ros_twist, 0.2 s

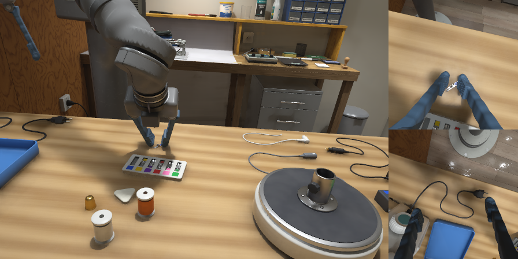R 473 136 176, 0 0 -100, -79 62 0, 124. L 374 520 18, -44 -23 -87, -47 88 1, 17. Camera 824 841 319, -80 -40 -44, -47 88 5

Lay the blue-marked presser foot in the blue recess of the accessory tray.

right_twist: {linear: {x: 0.000, y: 0.000, z: 0.000}, angular: {x: 0.00, y: 0.00, z: 0.00}}
right_gripper: {position: 0.124}
left_twist: {linear: {x: 0.001, y: -0.006, z: 0.000}, angular: {x: -0.02, y: -0.03, z: 0.67}}
left_gripper: {position: 0.017}
